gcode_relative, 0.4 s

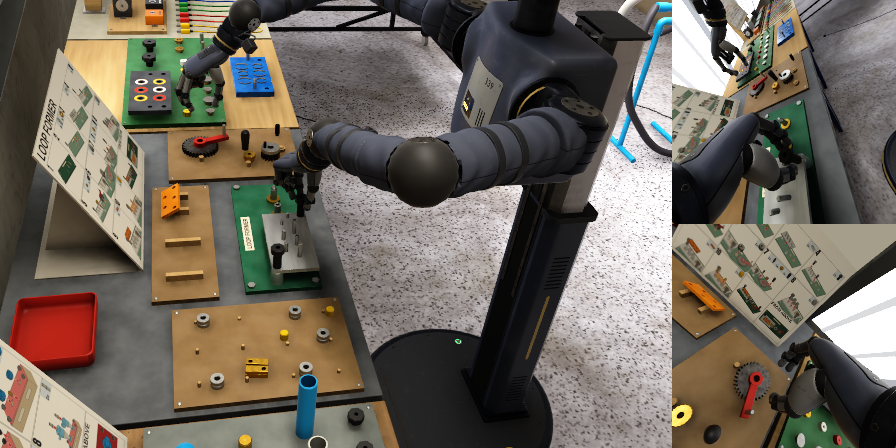R 620 -367 111, 0 0 -100, 99 16 0, 42, tips 15 18 124, 24 75 125, 6 75 125, -10 40 66, -21 39 60. L 448 -18 79, 0 1 -100, -32 95 1, 29, tips 16 -25 124, 24 -69 125, 6 -69 126, -10 -40 66, -22 -39 59. Base. Camera 685 1109 890, -21 -77 -60, -97 21 8

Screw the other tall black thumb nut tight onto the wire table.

T1 G91 G1 X0.0 Y0.0 Z0.0 A0.0 B0.0 C0.0 S41.4
T2 G91 G1 X0.2 Y-0.2 Z0.1 A-0.3 B-0.1 C30.5 S29.2
